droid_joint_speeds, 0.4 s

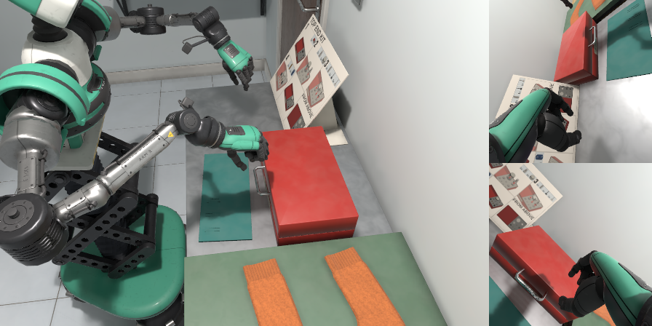R joints 51 83 -40 129 55 -55 40, 505 -271 199, 26 -1 -97, 95 20 25, 25, tips 15 19 125, 15 74 125, 6 43 74, -10 40 66, -22 39 60. L joints 65 50 -53 116 62 -72 -3, 514 117 163, 21 15 -97, -57 82 0, 18, tips 15 -24 125, 15 -70 125, 6 -43 74, -10 -40 66, -21 -39 60. Torso joints 235. Base. Camera 431 -915 836, 6 71 -70, 99 -11 -3

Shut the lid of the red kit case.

done
